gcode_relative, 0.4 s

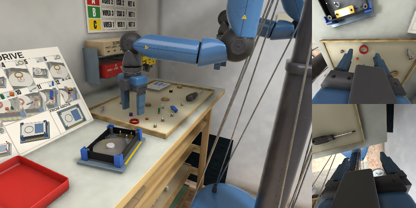R 220 -226 153, 0 0 -100, -6 -100 0, 94. L 389 308 66, 0 0 -100, 98 -20 0, 66. Base. Camera -31 899 360, 45 -82 -36, -87 -49 2

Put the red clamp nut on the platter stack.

T2 G91 G1 X-0.9 Y-2.9 Z-17.9 A0.0 B0.0 C0.0 S45.7
